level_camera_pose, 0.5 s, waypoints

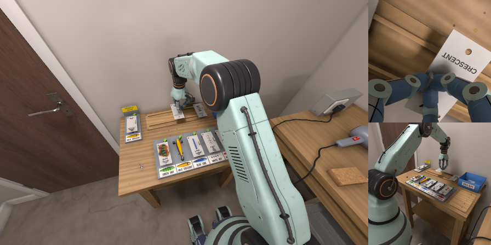R -23 546 568, 0 100 0, -96 0 -27, 1, tips 0 -10 146, 5 5 145, -6 5 145. Base. Head -16 50. Camera 621, 0 77 64, 100 0 0
R494636392500600500404500473001t500500500i500500500m500500500 B500500500 E500500

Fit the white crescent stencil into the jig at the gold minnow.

R499636342503600497404502473000t500512494i486490490m513492491 E499499
